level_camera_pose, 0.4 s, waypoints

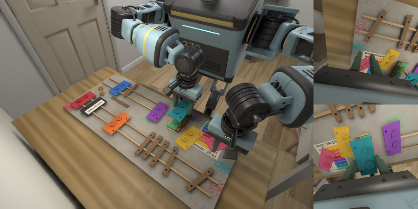R 94 464 433, 0 100 0, -79 0 61, 54. L 190 460 242, 0 100 -1, -79 0 61, 24. Base. Camera 561, -1 72 70, 100 2 0
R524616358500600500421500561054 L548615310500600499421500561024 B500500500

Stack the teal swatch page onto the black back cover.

R524617358499600501420499560049
